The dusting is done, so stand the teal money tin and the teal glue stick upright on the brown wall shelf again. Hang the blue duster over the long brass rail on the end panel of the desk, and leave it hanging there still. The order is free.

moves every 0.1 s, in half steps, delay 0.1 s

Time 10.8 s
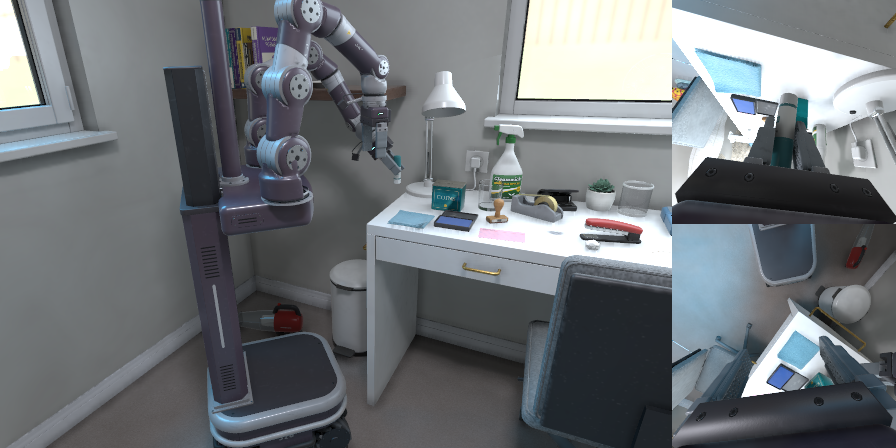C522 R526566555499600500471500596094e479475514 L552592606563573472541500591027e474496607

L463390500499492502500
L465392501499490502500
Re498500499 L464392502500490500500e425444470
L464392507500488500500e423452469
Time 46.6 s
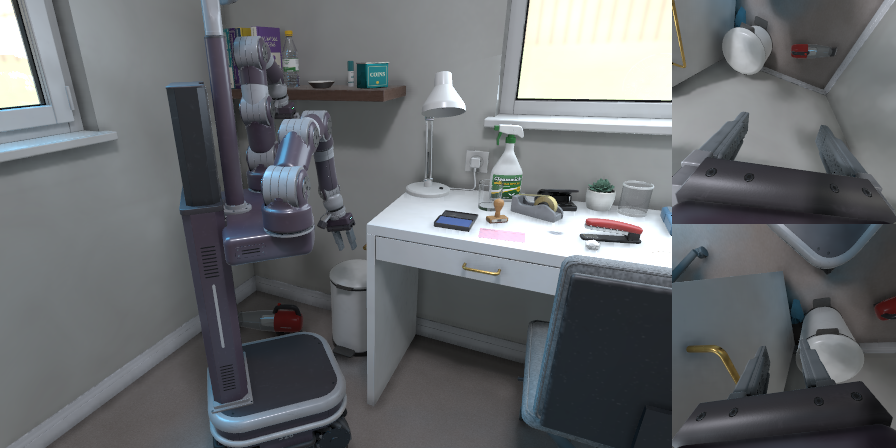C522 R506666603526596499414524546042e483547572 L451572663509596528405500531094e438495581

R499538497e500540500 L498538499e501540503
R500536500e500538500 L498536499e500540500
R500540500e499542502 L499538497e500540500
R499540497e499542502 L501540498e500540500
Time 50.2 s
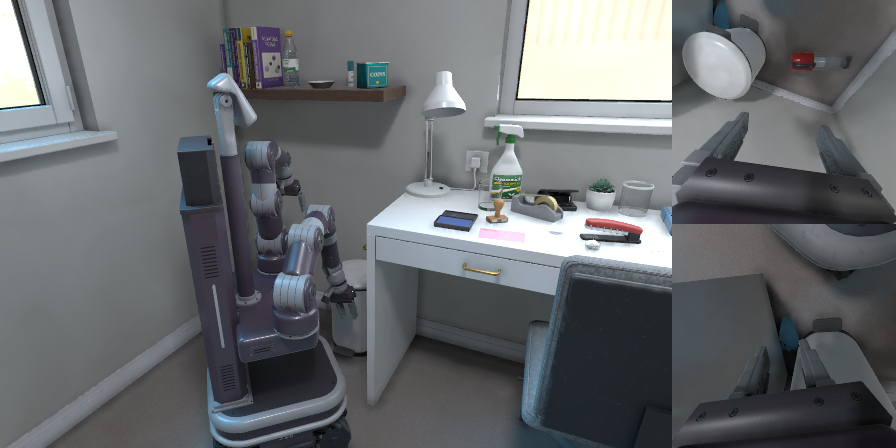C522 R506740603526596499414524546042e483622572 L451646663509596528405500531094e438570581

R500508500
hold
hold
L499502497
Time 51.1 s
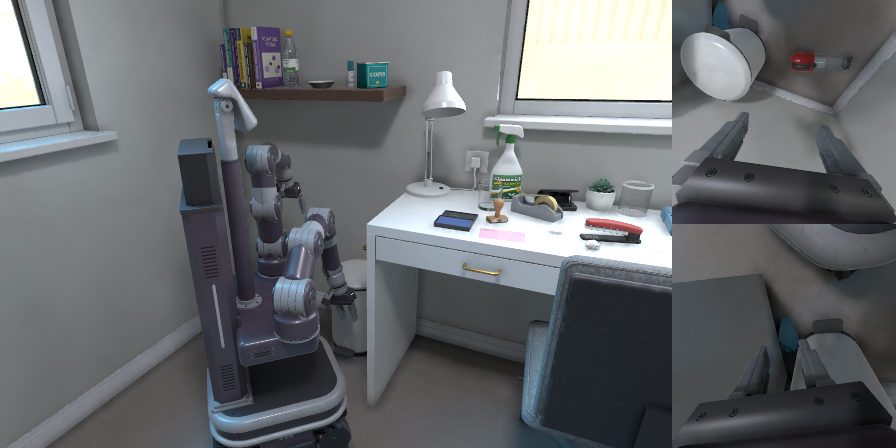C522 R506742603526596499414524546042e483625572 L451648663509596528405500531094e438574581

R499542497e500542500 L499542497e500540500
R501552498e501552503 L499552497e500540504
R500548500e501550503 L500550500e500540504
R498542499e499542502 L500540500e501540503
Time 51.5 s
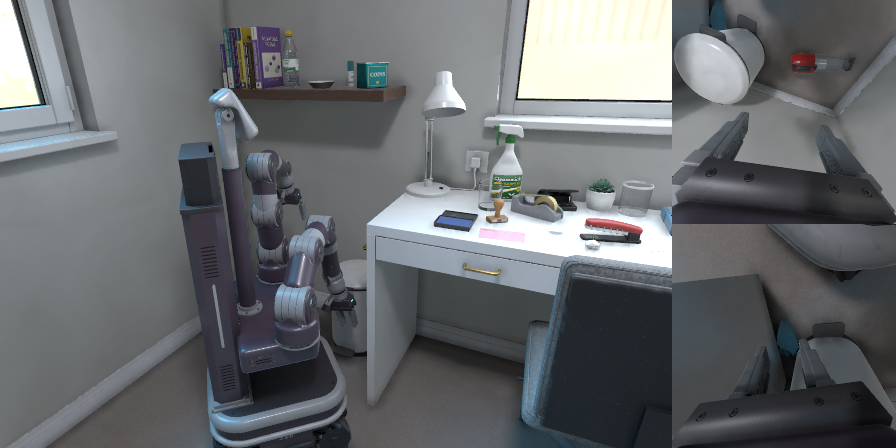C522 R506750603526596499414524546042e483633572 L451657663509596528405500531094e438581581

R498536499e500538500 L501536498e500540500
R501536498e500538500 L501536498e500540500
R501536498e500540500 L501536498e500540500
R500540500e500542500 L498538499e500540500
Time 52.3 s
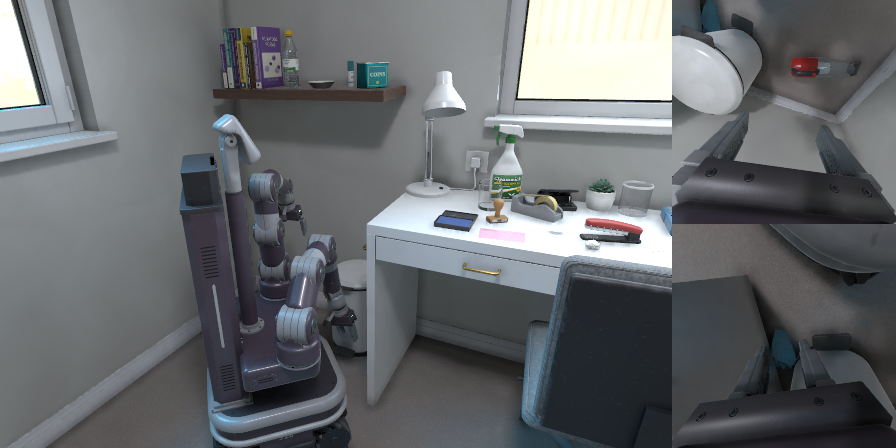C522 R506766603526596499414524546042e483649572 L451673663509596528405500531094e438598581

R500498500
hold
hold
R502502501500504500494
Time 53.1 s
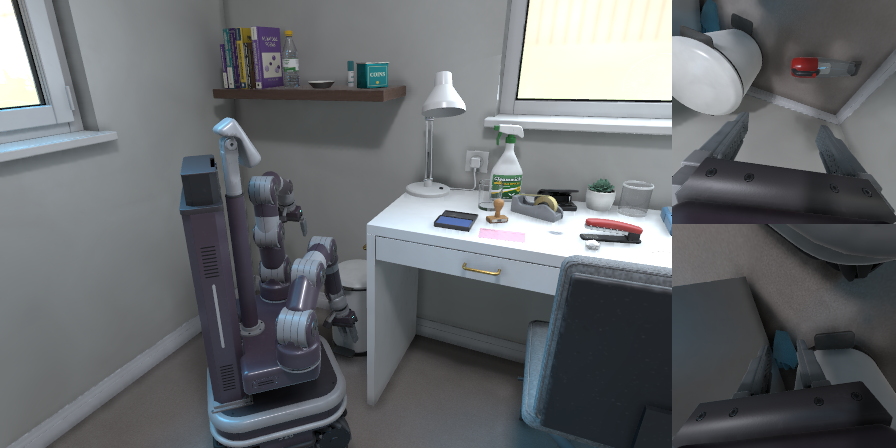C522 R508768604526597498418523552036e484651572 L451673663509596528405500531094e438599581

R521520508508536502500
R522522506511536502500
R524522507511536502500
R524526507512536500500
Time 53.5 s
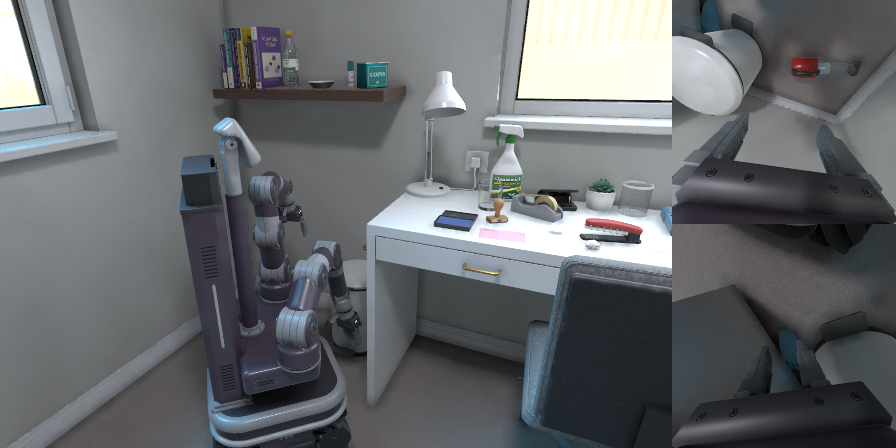C522 R512772605524597498433518572036e488655573 L451673663509596528405500531094e438599581

R523528509512538500500
R524530507512538500500
R527534506510536499500
R527540506511536497500
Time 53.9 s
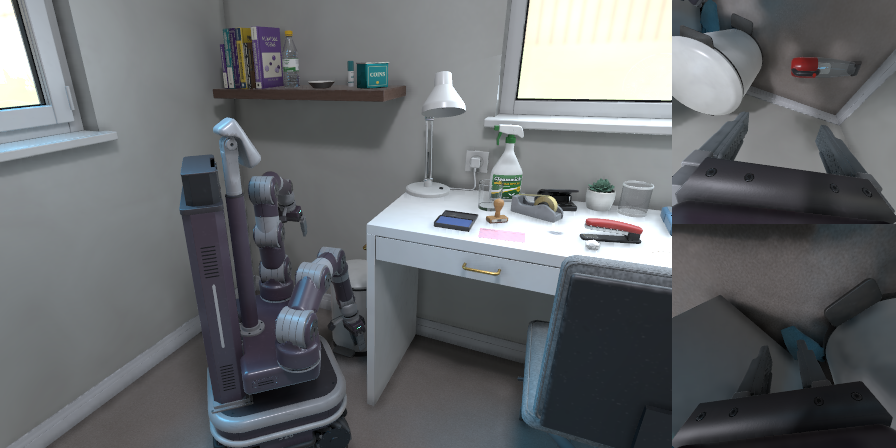C522 R517778607523597499455511589036e491662573 L451673663509596528405500531094e438599581

R528544507512536495500
R530554504511534493500
R531562502511534493500
R531568502510530490500
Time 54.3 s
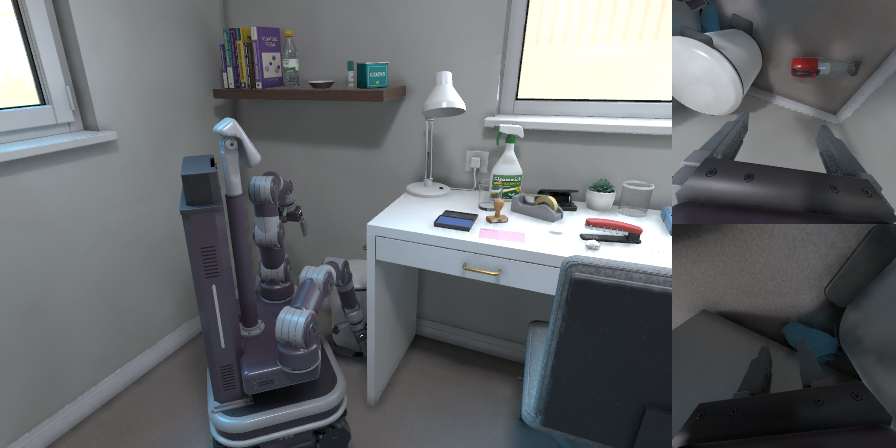C522 R523788608525597499480506598036e494673574 L451673663509596528405500531094e438599581

R530566501509524489500
R522552499506516490500
R514534499504510493500
R506516501503506495500
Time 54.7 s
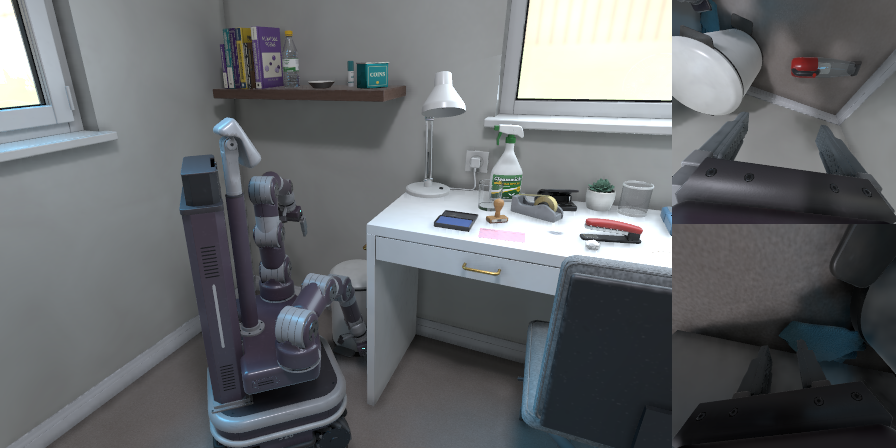C522 R528801608531595499499501600036e495689572 L451673663509596528405500531094e438599581

hold
hold
R500498500500498500500
R500498500
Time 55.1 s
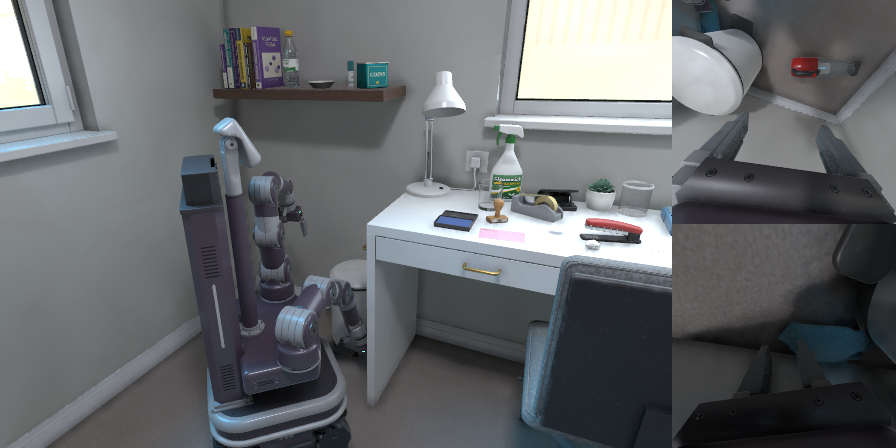C522 R529803608533594499502500600036e495692572 L451673663509596528405500531094e438599581

hold
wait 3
R501498503
hold
hold
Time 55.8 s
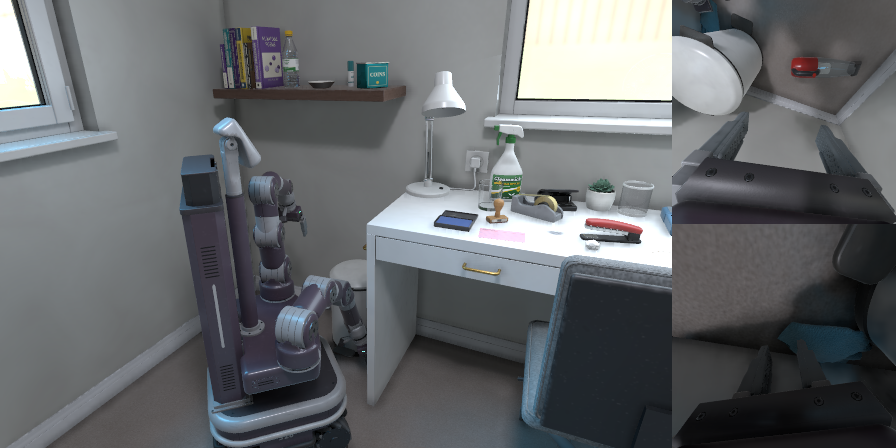C522 R529803608533594499501500600036e495692572 L451673663509596528405500531094e438599581

hold
R500508500
R500518500
R501526498
R501530498
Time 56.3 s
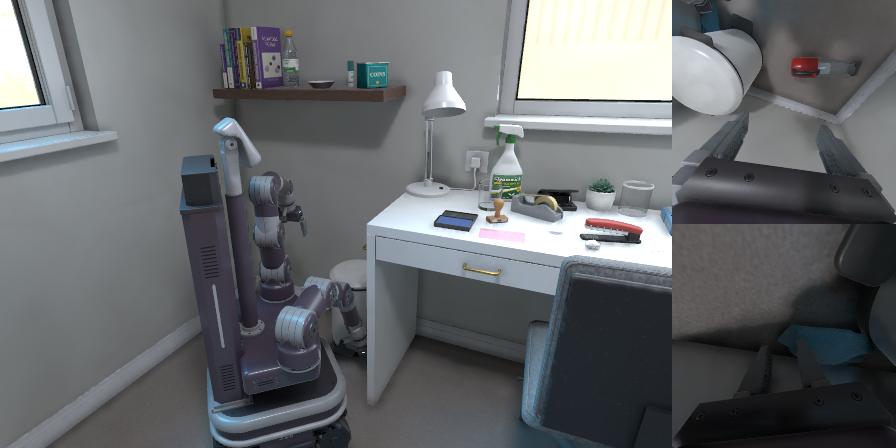C522 R529805608533594499501500600036e495694572 L451673663509596528405500531094e438599581

R500528500
R499520502
R498510499
hold
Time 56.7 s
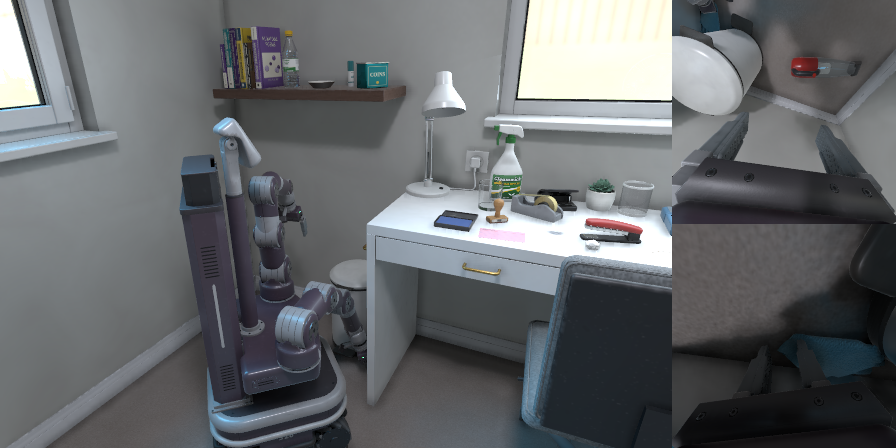C522 R529811608533594499501500600036e495700571 L451673663509596528405500531094e438599581

hold
R500500500500500500464
hold
hold
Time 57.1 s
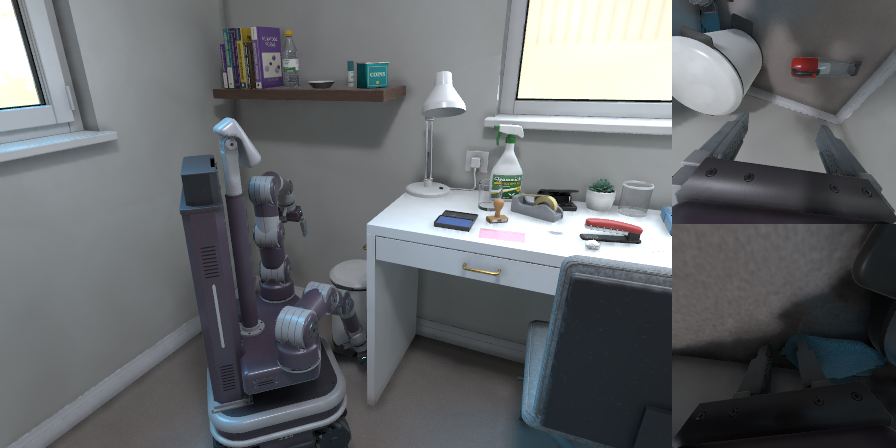C522 R529811608533594500501500600025e495700571 L451673663509596528405500531094e438599581

hold
hold
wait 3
R500486500500500500540
R502474501500500500540
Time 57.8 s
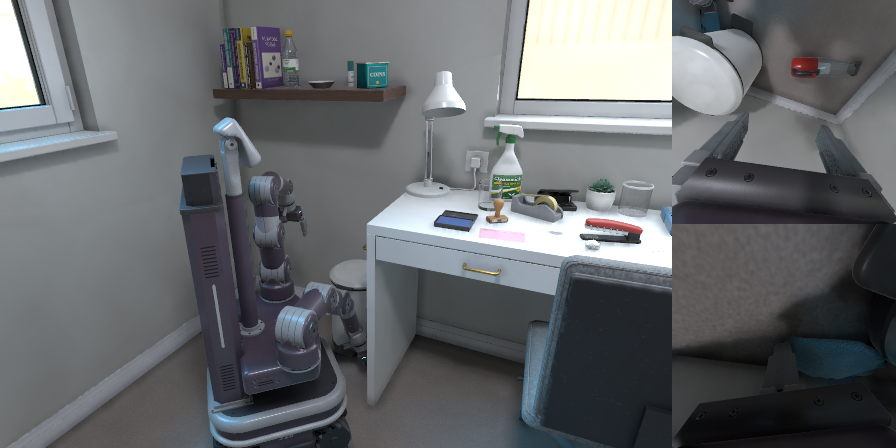C522 R529811608533594499501500600000e495701571 L451673663509596528405500531094e438599581

R507472508500500500534
R509480512
R507486511
hold
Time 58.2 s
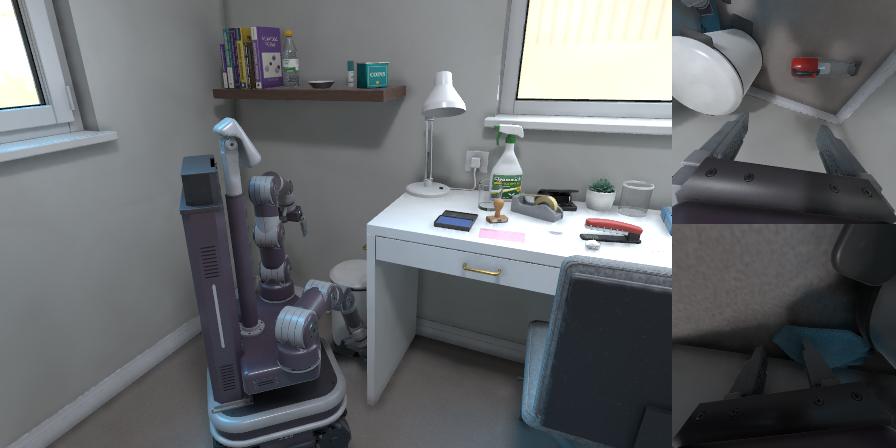C522 R531807610533594499501500600049e495697572 L451673663509596528405500531094e438599581

hold
hold
R499506502
R501512503
R500518500503500499500
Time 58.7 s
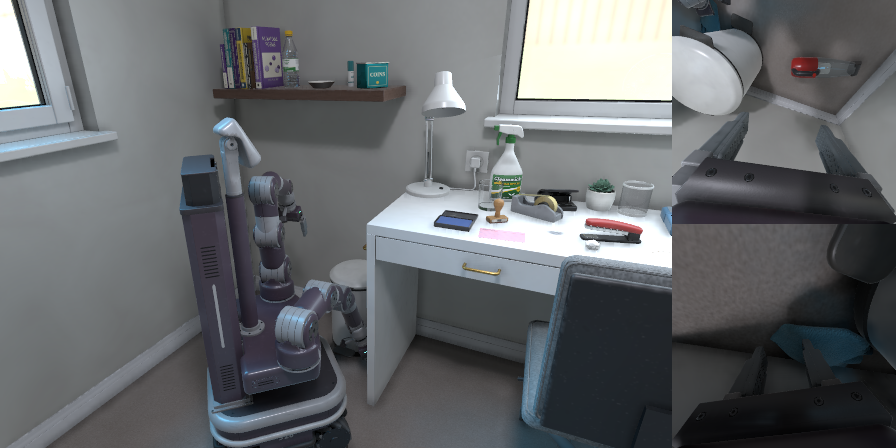C522 R531807610533594499501500600049e495697572 L451673663509596528405500531094e438599581

R500520500
R500520500
R500516500
R500508500
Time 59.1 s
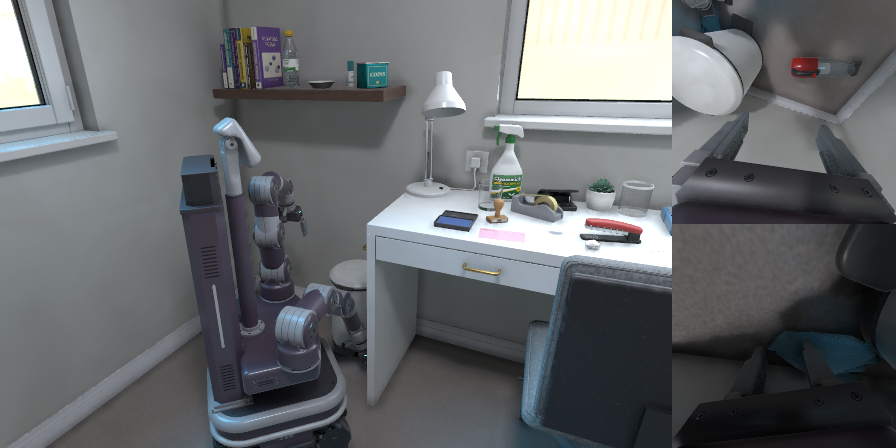C522 R531811610534594500501500600049e495702571 L451673663509596528405500531094e438599581

hold
hold
R498504499500502500460
R498504499498502499460
R500504500498500499460
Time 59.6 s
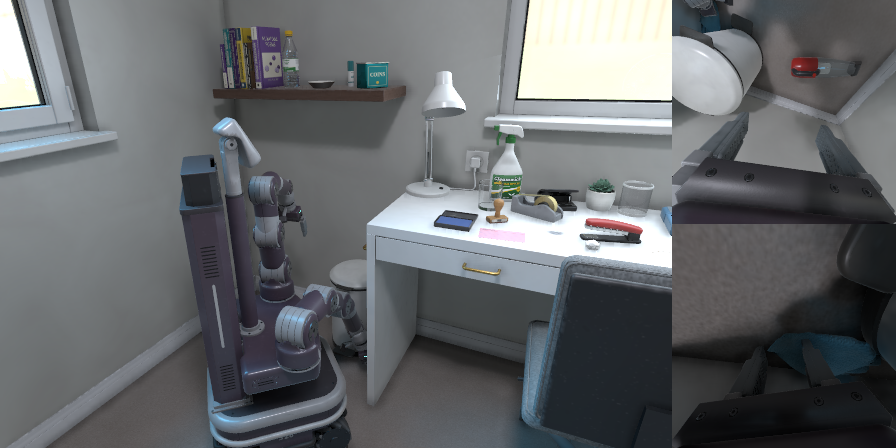C522 R531812611534594501502499600047e495702571 L451673663509596528405500531094e438599581

R500506493497500501492
R500506493499500502495
hold
hold
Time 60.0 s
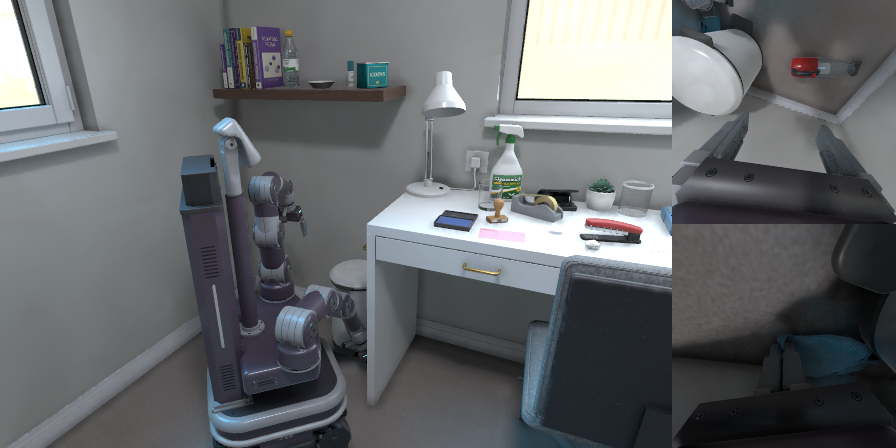C522 R531811611534594501502499600003e495703571 L451673663509596528405500531094e438599581

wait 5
R496492495
R493476496
R489450498500498500500
R487426499500496500500
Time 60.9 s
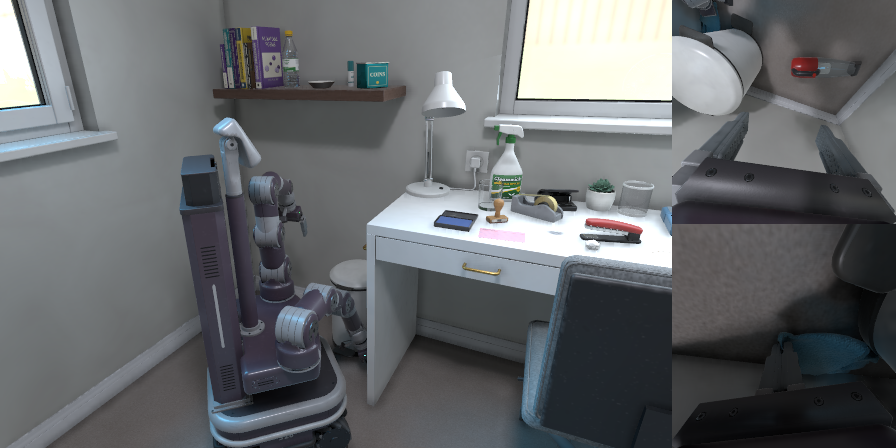C522 R530810611534594500502499600003e495700571 L451673663509596528405500531094e438599581

R480408495496488502500
R474400489493478505500
R468398484492470507500
R467394481489466507500
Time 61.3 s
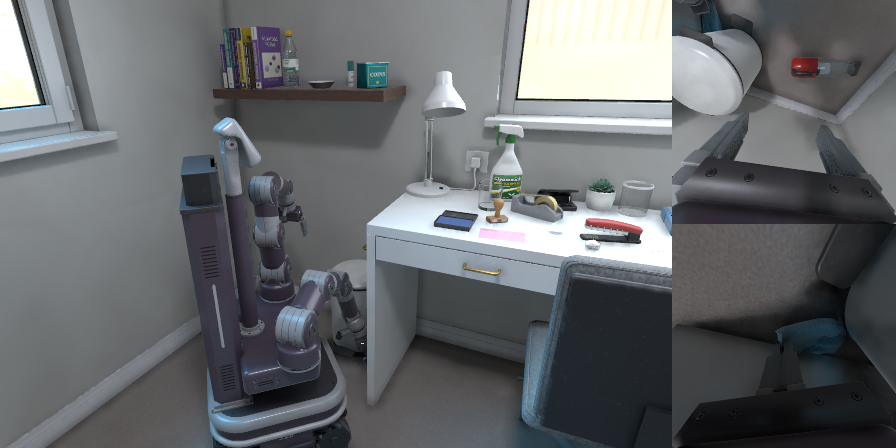C522 R526792610532595502493500600003e494680573 L451673663509596528405500531094e438599581

R467392481487464506500
R471390483488464505500
R476390486487464502500
R480388491489466498500
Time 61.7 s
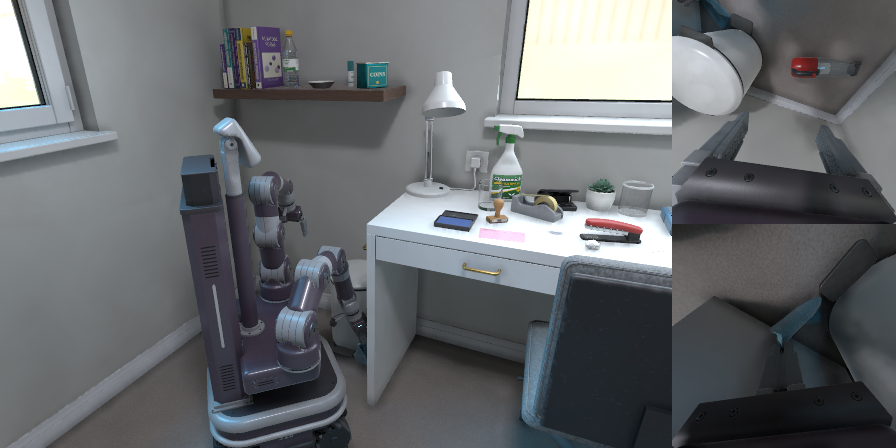C522 R520770607528596504467506594003e491656569 L451673663509596528405500531094e438599581

R483386497491468495500
R487386502492468491500
R493386505492470486500
R497384510495470485500
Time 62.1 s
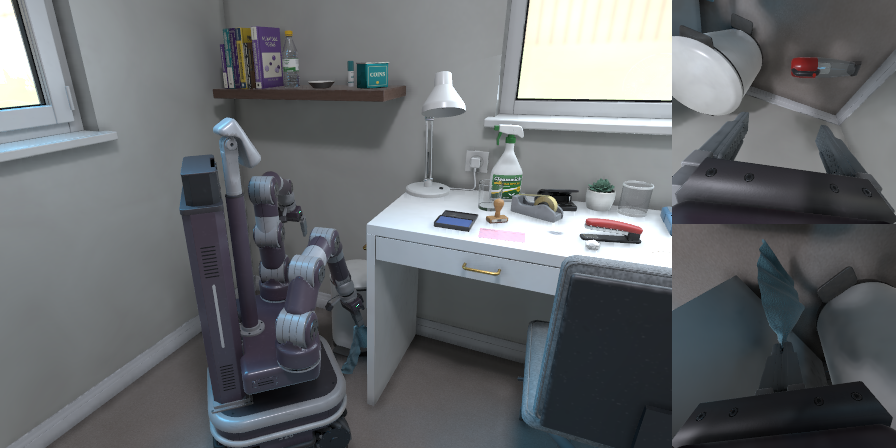C522 R516747606531595505446513583003e485637563 L451673663509596528405500531094e438599581

R501382514496470484500
R503384515495472481500
R504384516496472479500
R504384516498472480500
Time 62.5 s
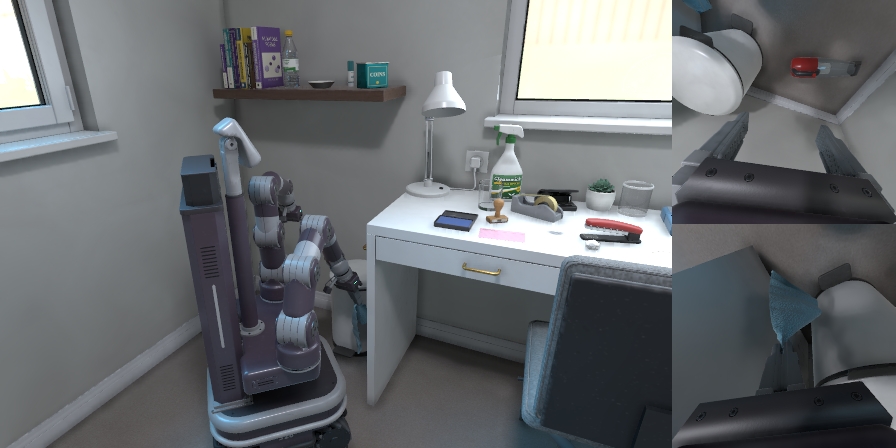C522 R516723609540591510432522570003e480623554 L451673663509596528405500531094e438599581

R503384518498472480500
R503386518498472480500
R502392517498474480500
R501404514498476483500
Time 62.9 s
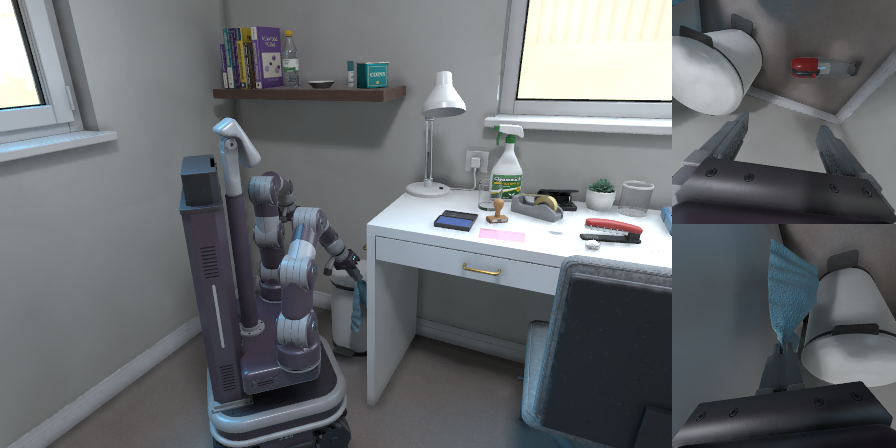C522 R517699613550585518423534554003e475614544 L451673663509596528405500531094e438599581

R501430510500484488500
R501456505500490493500
R501480503
hold
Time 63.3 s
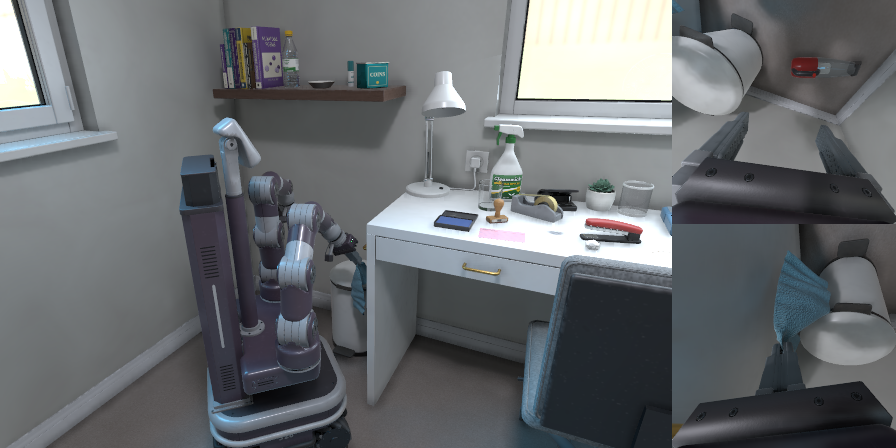C522 R517684615555580524420541544003e473609539 L451673663509596528405500531094e438599581

hold
hold
hold
R501498498
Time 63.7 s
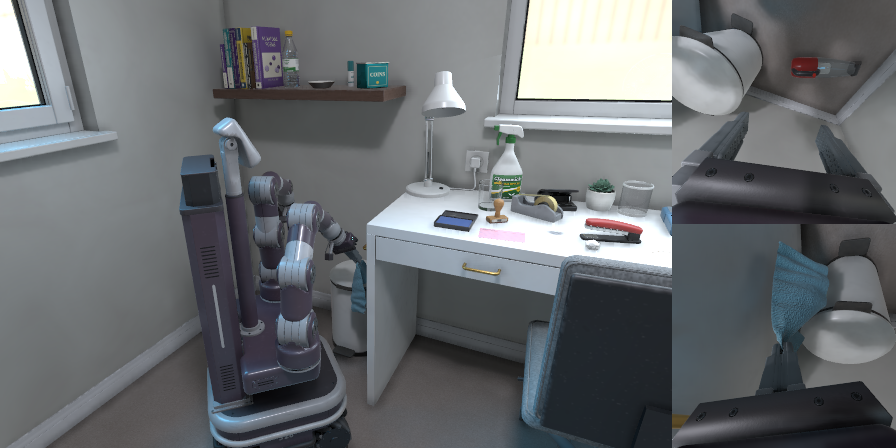C522 R517683615555580524420541544003e473609539 L451673663509596528405500531094e438599581

hold
hold
hold
L500496500
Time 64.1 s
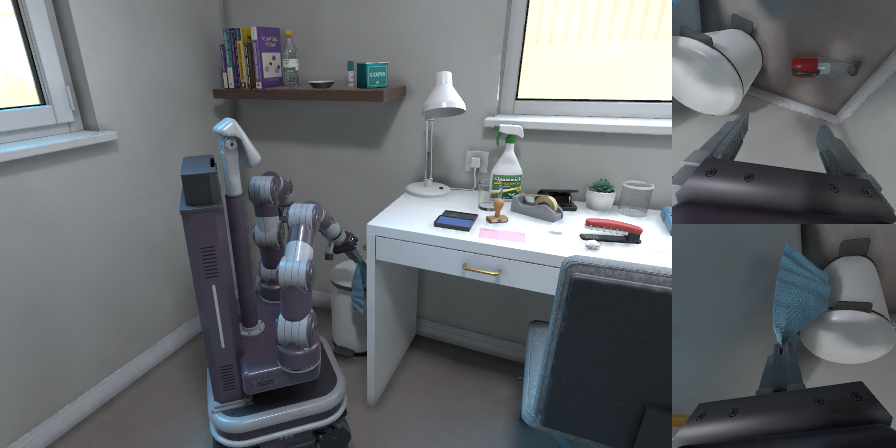C522 R517683615555580524420541544003e473609539 L451673663509596528405500531094e438599581

R500496500e500492500 L500494500
R500488500e501484503 L501488498
R501480498e501478503 L499480497
R501476498e501476498 L499474497
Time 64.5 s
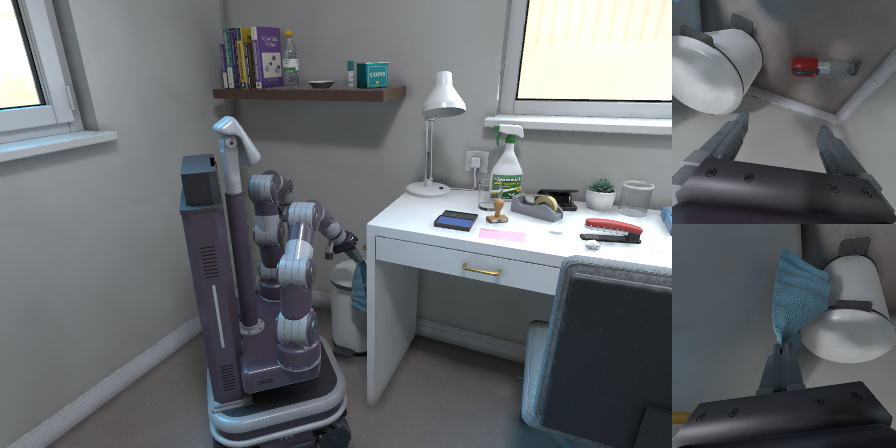C522 R517682615555580524420541544003e473608539 L451672663509596528405500531094e438597581

R499470497e500468500 L501468498e501476498
R498462499e500462500 L501462498e500468500
R500454500e500456500 L500456500e500458500
R500448500e500452500 L500450500e500454500
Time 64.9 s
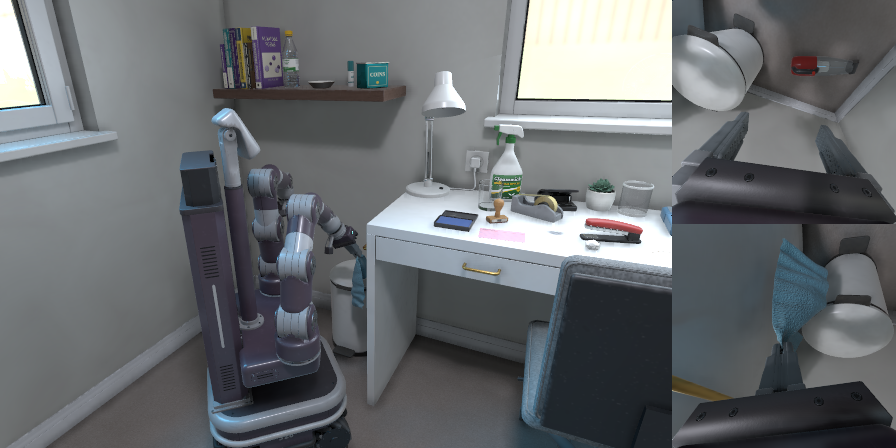C522 R517676615555580524420541544003e473601539 L451666663509596528405500531094e438592581

R501446498e499452497 L501444498e501454498
R501442498e500452496 L499442497e499454497
R501446498e499452497 L499446497e500454500
R501454498e500454500 L500452500e501454503
